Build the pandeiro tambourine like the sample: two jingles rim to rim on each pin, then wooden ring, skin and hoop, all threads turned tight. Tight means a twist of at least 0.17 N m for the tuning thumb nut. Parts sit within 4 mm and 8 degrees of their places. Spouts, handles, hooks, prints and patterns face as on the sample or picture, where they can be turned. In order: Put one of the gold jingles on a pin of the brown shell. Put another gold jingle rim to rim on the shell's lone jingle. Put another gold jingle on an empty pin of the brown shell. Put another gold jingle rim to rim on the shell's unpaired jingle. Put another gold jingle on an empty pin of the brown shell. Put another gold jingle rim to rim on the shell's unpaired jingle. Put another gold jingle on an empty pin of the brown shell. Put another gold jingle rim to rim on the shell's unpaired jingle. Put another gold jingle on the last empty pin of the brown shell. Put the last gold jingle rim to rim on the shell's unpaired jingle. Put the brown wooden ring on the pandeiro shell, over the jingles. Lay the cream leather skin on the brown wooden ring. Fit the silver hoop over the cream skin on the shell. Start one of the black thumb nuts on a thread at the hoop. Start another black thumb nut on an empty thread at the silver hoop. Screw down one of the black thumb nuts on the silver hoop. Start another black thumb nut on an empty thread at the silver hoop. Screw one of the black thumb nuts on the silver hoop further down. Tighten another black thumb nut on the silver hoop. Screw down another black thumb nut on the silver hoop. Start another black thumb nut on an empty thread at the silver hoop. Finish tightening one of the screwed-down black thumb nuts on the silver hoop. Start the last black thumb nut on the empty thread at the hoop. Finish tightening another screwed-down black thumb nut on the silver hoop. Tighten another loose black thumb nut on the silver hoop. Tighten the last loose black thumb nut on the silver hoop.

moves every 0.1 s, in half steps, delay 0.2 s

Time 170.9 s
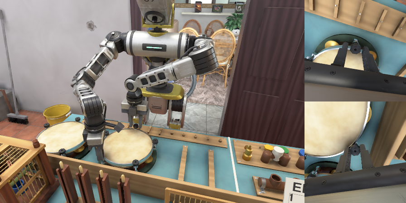C529 R451637379500600500503500400022e421591444 L480637426500600500599500487034e542551404

R502500500500590500500e515520502
R502500500500546500500
hold
hold
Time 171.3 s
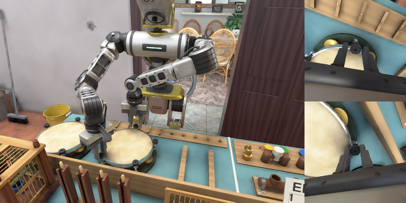C529 R451637379500600500437500423022e423594445 L480637426500600500599500488034e542552404

hold
R502500500500500500511 L500500500500500500467
hold
hold
